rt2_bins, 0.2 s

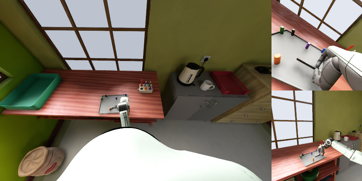R 568 -40 822, 6 6 -100, 94 -33 4, 0, tips 23 42 128, 25 67 131, 8 53 78, -13 51 69. Camera 102 -23 1650, 59 -19 -79, -30 -95 0

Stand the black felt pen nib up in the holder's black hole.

0 128 128 130 128 128 128 255 128 128 128 128 127 128 128 128 128 128 128 128
